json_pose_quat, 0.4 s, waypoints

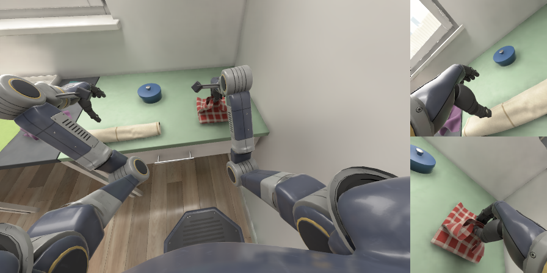R 570 -123 909, 20 0 -98, 98 1 20, 0, tips 16 42 122, 21 56 125, 4 55 124, -13 51 122, -27 53 109. L 541 318 951, 26 -1 -97, -97 -1 -26, 90, tips 14 6 124, 21 -100 125, 4 -100 125, -12 -100 122, -27 -96 106. Base. Head -9 54. Camera 106 -10 1298, 57 -9 -82, -15 -99 0
{"right": {"position": [0.570, -0.123, 0.909], "rotation": [0.069, 0.701, 0.706, 0.070], "gripper": 0.000, "thumb": [0.016, 0.042, 0.122], "index": [0.021, 0.056, 0.125], "middle": [0.004, 0.055, 0.124], "ring": [-0.013, 0.051, 0.122], "little": [-0.027, 0.053, 0.109]}, "left": {"position": [0.541, 0.318, 0.951], "rotation": [0.089, -0.704, 0.698, -0.094], "gripper": 0.090, "thumb": [0.014, 0.006, 0.124], "index": [0.021, -0.100, 0.125], "middle": [0.004, -0.100, 0.125], "ring": [-0.012, -0.100, 0.122], "little": [-0.027, -0.096, 0.106]}, "base": [0.000, 0.000, 0.000], "head": [-0.149, 0.950]}

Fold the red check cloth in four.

{"right": {"position": [0.599, -0.123, 0.887], "rotation": [0.037, 0.706, 0.706, 0.034], "thumb": [0.017, 0.053, 0.118], "index": [0.020, 0.046, 0.121], "middle": [0.004, 0.052, 0.123]}, "left": {"thumb": [0.015, 0.006, 0.124], "little": [-0.028, -0.099, 0.105]}, "head": [-0.149, 0.949]}
